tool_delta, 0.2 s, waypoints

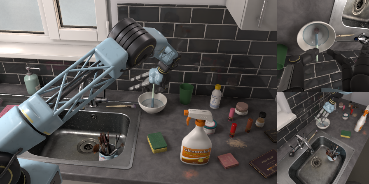R 75 772 1187, -25 90 36, -97 -26 -2, 24, tips 0 -25 176, 30 123 159, 0 22 178, -30 123 159. Camera 1930, 0 55 83, 100 1 0

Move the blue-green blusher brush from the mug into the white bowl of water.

R501499474500500500501t500500500i500502498m500501500r500502498
